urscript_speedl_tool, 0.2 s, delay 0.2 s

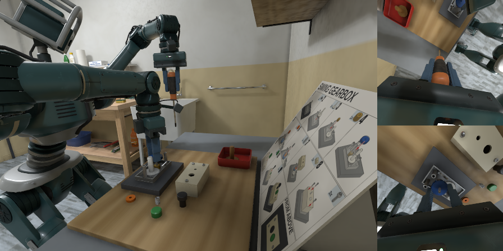R -116 228 525, 0 100 0, 50 0 -87, 36. L -62 50 707, 0 100 -2, -100 0 7, 29. Base. Camera 1159, -2 26 96, 100 6 0

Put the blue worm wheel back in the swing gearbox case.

speedl(in_tool([-0.004, -0.002, 0.021, 0.00, 0.00, 0.00]), a=5) # right
rq_move(253) # right
speedl(in_tool([0.000, 0.000, 0.000, 0.00, 0.00, 0.00]), a=5) # left
rq_move(253) # left
set_base([0.000, 0.000, 0.00])
